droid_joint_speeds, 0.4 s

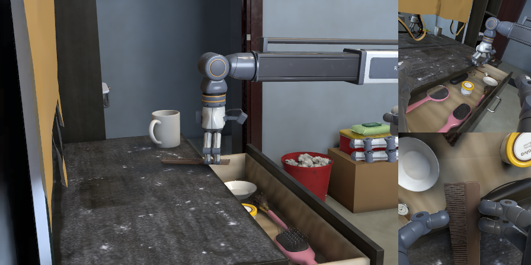R joints -4 94 265 0 -93 -65, 735 -125 133, 1 0 -100, 36 93 0, 33, tips 0 -27 130, 12 23 131, -12 24 131. L joints 44 89 76 86 -96 8, 558 319 305, 60 -79 -7, -78 -61 18, 126, tips 0 75 145, 12 -74 147, -12 -74 147. Torso joints 457. Camera 1069 1127 552, -22 -94 -25, -97 24 -3

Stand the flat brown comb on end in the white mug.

[0.20, 0.21, -0.013, 0.49, -0.23, 0.31, 0.86, 0.000, 0.000, 0.000, 0.000, 0.000, 0.000, 0.000, 0.000, 0.000, 0.00, 0.00, 0.000, 0.00, 0.00, 0.00, 0.00, 0.000, 0.000, 0.000, 0.000, 0.000, 0.000, 0.000, 0.000, 0.000, 0.000]
